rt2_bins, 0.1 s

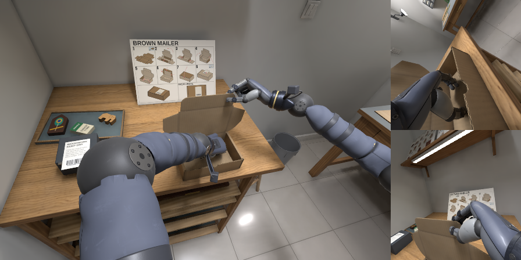R 712 -93 1074, 20 84 -50, 91 2 40, 0, tips 17 38 123, 24 53 126, 6 48 124, -10 41 65, -21 39 58. L 647 -38 849, 41 3 -91, -17 98 -5, 52, tips 14 -13 125, 23 -80 125, 7 -80 125, -9 -40 66, -22 -39 60. Base. Camera 236 213 1437, 66 -28 -70, -28 -95 11

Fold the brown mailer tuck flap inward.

0 130 129 124 129 108 128 255 128 128 128 128 127 128 128 128 128 128 128 127 128 129 127 128 128 128 128 128 128 116 128 128 128 128 128 128 128 128 128 128 128 128 128 128 128 128 128 128
